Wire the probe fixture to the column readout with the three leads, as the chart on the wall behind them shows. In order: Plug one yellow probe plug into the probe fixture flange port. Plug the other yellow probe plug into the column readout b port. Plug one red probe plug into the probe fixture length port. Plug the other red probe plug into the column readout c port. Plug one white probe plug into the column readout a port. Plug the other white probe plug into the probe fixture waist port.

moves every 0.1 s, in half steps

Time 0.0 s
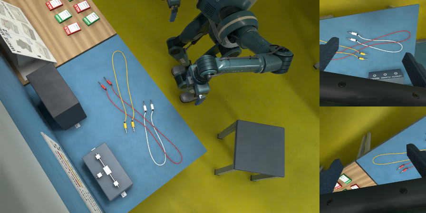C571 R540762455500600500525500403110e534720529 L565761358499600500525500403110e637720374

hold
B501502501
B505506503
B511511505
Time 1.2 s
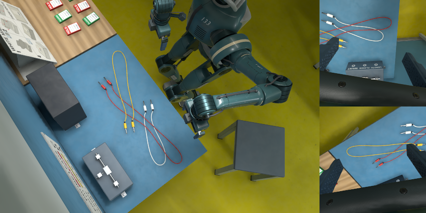C571 R527762415500600500533500406110e516720491 L560761320499600499534500406110e631720345

B535537518
B533535517
B531533516
B528530515
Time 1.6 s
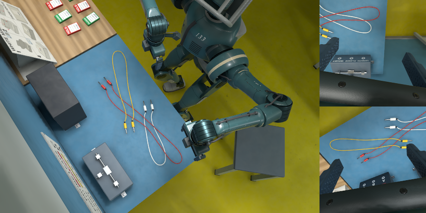C571 R522762395500600500537500407110e506720467 L559761302499600500538500408110e629720328

B524526513
B520521510
B515515507
B509509505
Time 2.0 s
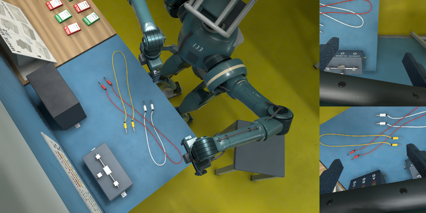C571 R519762380500600500540500409110e501720453 L559761288499600500541500409110e628720317

hold
hold
hold
hold
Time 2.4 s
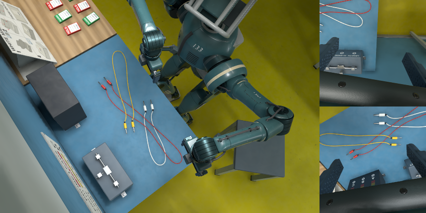C571 R519762380500600500541500409110e501720451 L560761288499600499541500409110e628720316

hold
hold
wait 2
L502502499
L506504498501500502500
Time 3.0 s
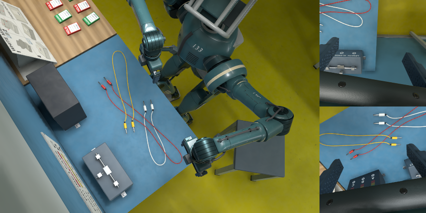C571 R519762380500600500541500409110e501720451 L560761288499600499541500409110e628720316

L510508497504500502500
L516512494505500503500
L521516494505498503500e520514499
L525522493508500504500e524518498
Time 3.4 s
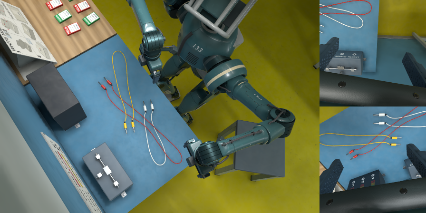C571 R519762380500600500541500409110e501720451 L563763287497600503542504409110e632723315

L526526494511500504500e527524496
L527534496514502507500e531534493
L527540498515502509500e532540492
L525546503515504509500e531546490
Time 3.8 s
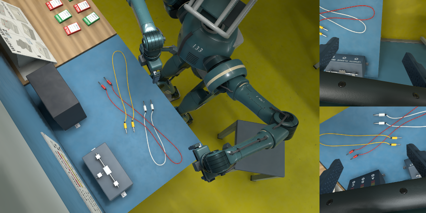C571 R519762380500600500541500409110e501720451 L568770286492599512540514410110e638730314

L519550508518508509500
L513556513519512510500
L505560519522514511500e519562482
L496562527522516511500e512566480
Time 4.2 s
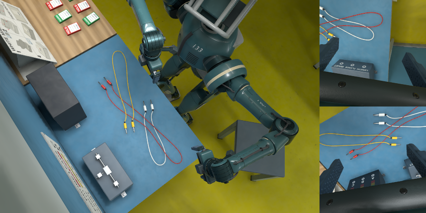C571 R519762380500600500541500409110e501720451 L571782288486596526532529410110e643741311

L485562533520520512500e503566479
L476560540520524512500e495568478
L468556549521528513500e487564477
L460552556519532513500e474560475
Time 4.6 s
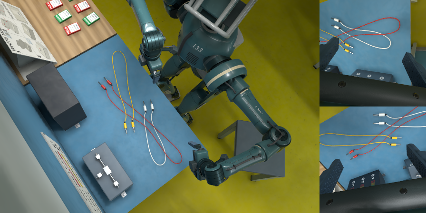C571 R519762380500600500541500409110e501720451 L567794296484589543513545412110e642755306

L454546561516536513500e466556474
L451538566515538511500e457548473
L451532569512538508500
L451526569508538506500e438536475
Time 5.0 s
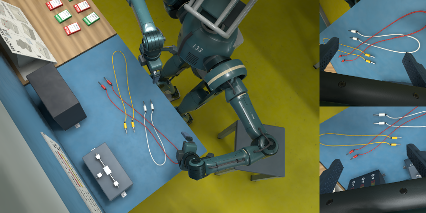C571 R519762380500600500541500409110e501720451 L557803310490583556486554417110e633765301

Re500496503 L452522565503536500500e431522476
L454516561497534497500e427508477
Re501498502 L453512559489534493500e413496479
Re503498503 L457508551483530488500e412484484
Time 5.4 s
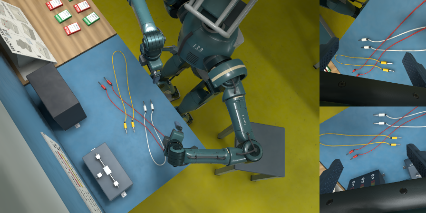C571 R519762380500600500541500409110e501719451 L548806321504583556468554422110e618768296

Re503500503 L465506536476524486500e419476489
L470500527471522487500e422466497
L474498519469518487500e426458501
L478494511466514489500e435450506
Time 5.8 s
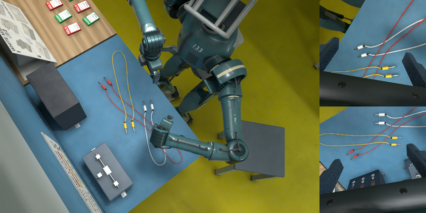C571 R519762380500600500541500409110e501719451 L540807329522591535459541419110e601762295

L484490503466512489500e444448510
L486486496464510491500e449448513
Re496506498 L487484490465508492500e456448516
L490484488467506494500e467450517
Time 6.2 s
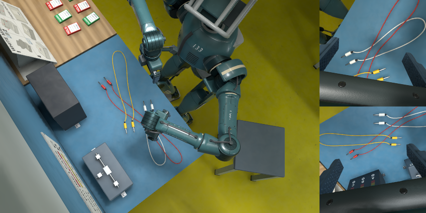C571 R519762380500600500541500409110e501720451 L537805329530595512455525414110e591751298

L491484486471504496500e471454518
L494482487473502496500e476460517
L496482485475502497500e481466515
L497486487480502498500e487470513
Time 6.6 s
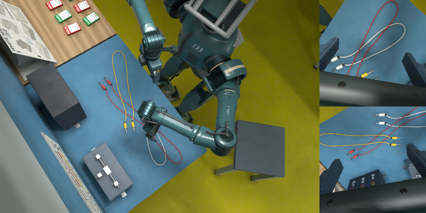C571 R519762380500600500541500409110e501720451 L536801326533594489453506412110e586742302

L497490490486502499500e492474512
L498492494492500499500
hold
L500498500498500501500
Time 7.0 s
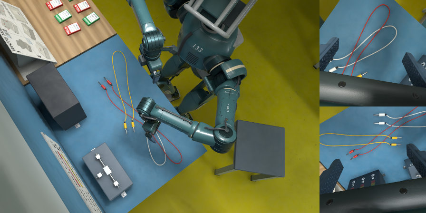C571 R519762380500600500541500409110e501720451 L535799324534593483453500412110e584738303

hold
L500500500
hold
R494504502502504499460 L500500500500500500460
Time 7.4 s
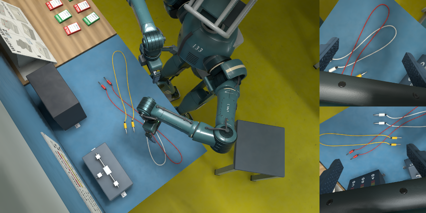C571 R519762380500600500541500409110e501720451 L535799324533593482453500412110e584738303

R484510508502512496460 L500500500500500500460
R467520517502524490460 L500500500500500500460
R453534525504538483460 L500500500500500500460
R448544528505546478460 L500500500500500500460
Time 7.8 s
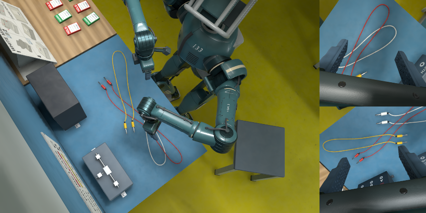C571 R513766383507600501525500403080e497723455 L535799324533593482453500412078e585739303

R448550525504550476460 L500500500500500500460
R451552522502552477461 L500500500500500500463
R454552522499552477500e470534548
R454554520497552477500
